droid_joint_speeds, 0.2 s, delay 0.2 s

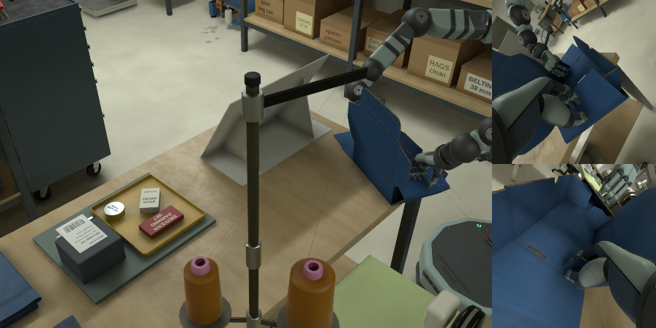R joints 100 21 46 64 16 -44 -102, 568 -102 833, -6 2 -100, 12 99 1, 0, tips 12 33 103, 17 42 103, 3 44 103, -11 46 101. L joints 112 36 51 87 26 -34 -105, 531 130 904, 3 -1 -100, -13 99 -2, 14, tips 12 -22 105, 18 -47 102, 3 -50 102, -10 -55 101. Torso joints 694. Base. Camera 1306 1029 1808, -23 -76 -61, -96 30 -1

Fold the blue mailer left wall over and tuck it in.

[0.02, 0.02, 0.00, 0.04, 0.00, 0.03, 0.00, 1.00, 0.000, 0.000, 0.000, 0.000, 0.000, 0.000, 0.000, 0.000, 0.000, 0.000, 0.000, 0.000, 0.22, 0.03, 0.01, 0.08, 0.10, -0.10, 0.08, 0.57, 0.000, 0.000, 0.000, 0.000, -0.017, -0.001, 0.004, -0.013, -0.002, 0.000, 0.000, 0.000, 0.001, 0.000, 0.000, 0.00]
